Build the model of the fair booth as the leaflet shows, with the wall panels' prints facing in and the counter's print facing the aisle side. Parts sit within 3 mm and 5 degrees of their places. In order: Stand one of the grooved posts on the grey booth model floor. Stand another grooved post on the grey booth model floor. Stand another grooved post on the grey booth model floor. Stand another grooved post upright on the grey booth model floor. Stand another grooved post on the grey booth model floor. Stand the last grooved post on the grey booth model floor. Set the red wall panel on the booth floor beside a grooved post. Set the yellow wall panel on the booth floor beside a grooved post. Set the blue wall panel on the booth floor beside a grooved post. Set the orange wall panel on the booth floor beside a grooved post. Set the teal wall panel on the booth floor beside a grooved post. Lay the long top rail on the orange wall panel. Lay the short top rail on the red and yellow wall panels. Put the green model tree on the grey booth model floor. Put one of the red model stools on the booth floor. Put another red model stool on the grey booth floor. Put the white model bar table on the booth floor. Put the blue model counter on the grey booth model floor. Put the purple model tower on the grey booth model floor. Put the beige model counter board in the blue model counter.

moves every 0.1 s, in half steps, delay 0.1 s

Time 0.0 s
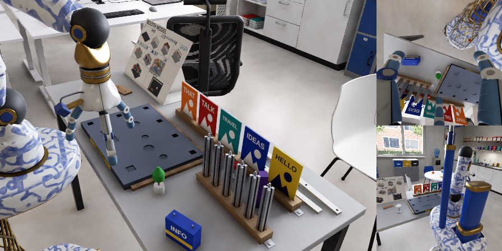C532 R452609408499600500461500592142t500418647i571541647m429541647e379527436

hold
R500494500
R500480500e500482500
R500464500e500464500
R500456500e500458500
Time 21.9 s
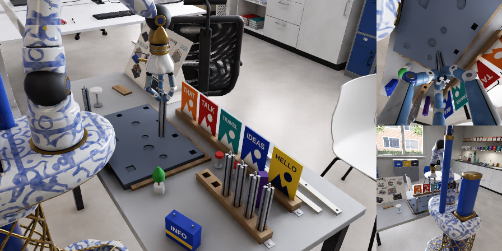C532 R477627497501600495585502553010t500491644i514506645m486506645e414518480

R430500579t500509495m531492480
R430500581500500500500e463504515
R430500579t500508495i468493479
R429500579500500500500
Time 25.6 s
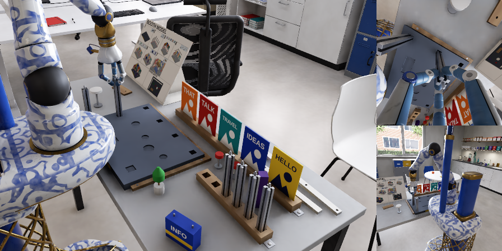C532 R432638544506600503584494554011t500491644i515506645m486506644e389525492

hold
R502508496t500515490
R501494498
R501478503497500501500
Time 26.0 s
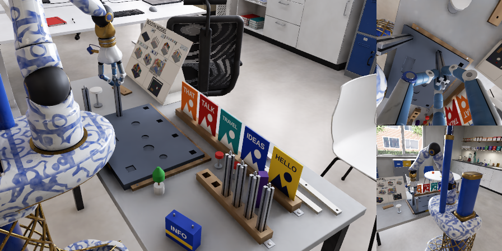C532 R432638544506600502584494554010t500491643i515505644m486505644e389525492

R504468512490500502500i473489482
R503468519485500505500
R503478519486500503500
R504486512490500502500
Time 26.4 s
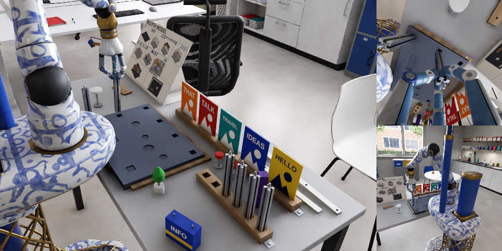C532 R432632547504600495584500554010t500491643i515505644m486505644e389526494

hold
hold
hold
hold
R500498500m527489482
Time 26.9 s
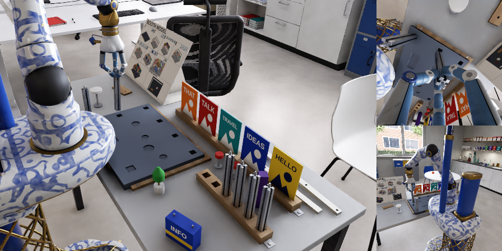C532 R432631548503600492584502554010t500491643i515505644m486505644e389528496

hold
hold
R500500500498500499500
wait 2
R500516500503502497500
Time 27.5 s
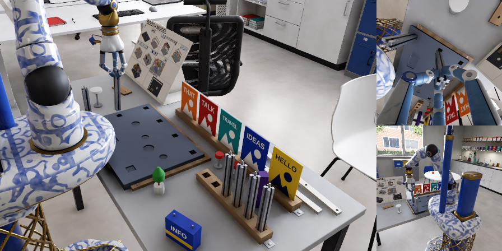C532 R432631548503600491584502554010t500491643i515505644m486505644e388528497

R500530500504504495500i472490482
R500530500
R501522498
R501512498
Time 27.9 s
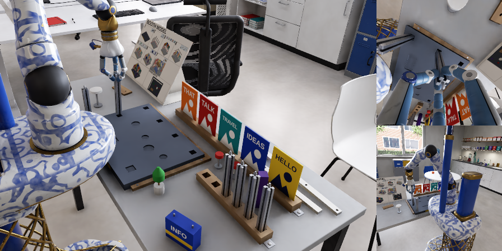C532 R432636548505600492585500553010t500491643i515505644m486505644e387530498

R500508500
R500504504
R501500507
R501500507t500514491m528490482
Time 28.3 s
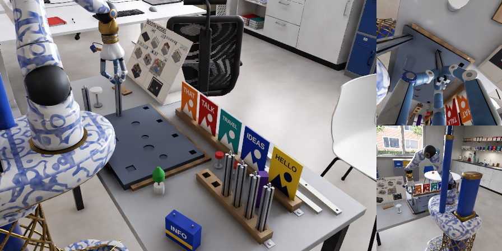C532 R432638548505600493585499553010t500491643i515505644m486505644e387530500

R501500507
R501502503
R501504498503500499500
R498506488507500499500
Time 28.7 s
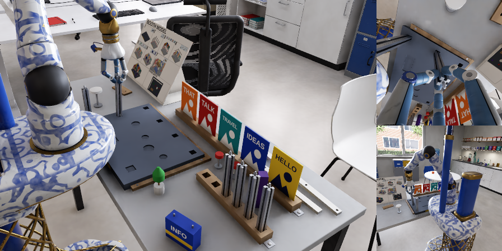C532 R433638550505600492585499553010t500491643i515505644m486505644e387531501

R496508479512500498500
R494508474514500497500e497480464
R494510472512500496500t500513492i471491481m528489481
R497512481507500499500
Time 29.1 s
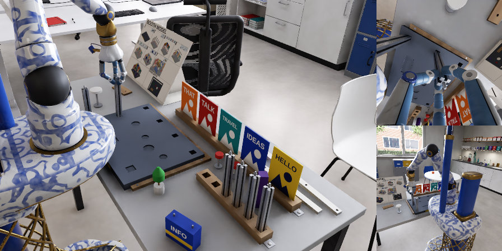C532 R432638546507600500585494553010t500492643i515505644m486506644e387527495

hold
Rt500514491i473488482m526487482
hold
R500508500
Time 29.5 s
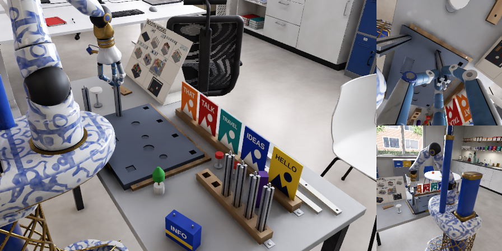C532 R431638544508600504585491552010t500492642i515505644m486506644e388525491

R500494500
R501480503497500501500
R504468512491500501500
R505468519486500503500
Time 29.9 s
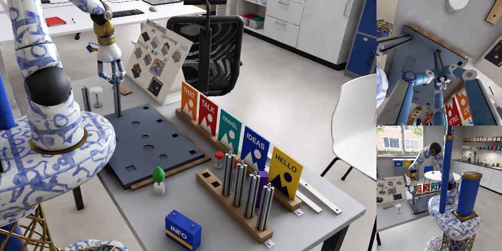C532 R432635545507600502585493553010t500491643i515504644m486506644e388525490

R503478519485500505500
R502488512490500504500
R502494505
hold
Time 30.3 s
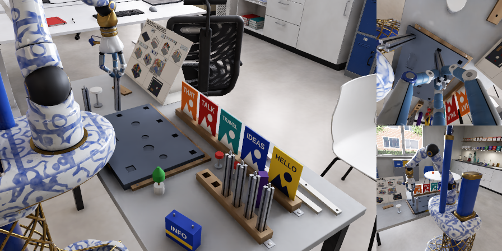C532 R432631548505600493585499553010t500491643i515504644m486506644e387528495

hold
hold
hold
R498514499502504496500
R498528499505506493500
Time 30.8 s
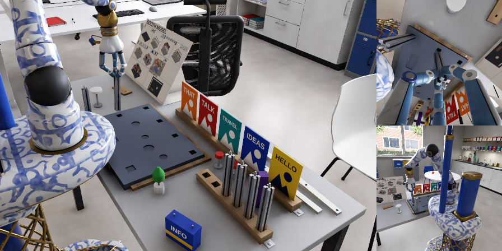C532 R432631548505600493585499553010t500491643i515504644m486506644e387528495

R500528500504504495500
R501520498
R501514498
R500508500
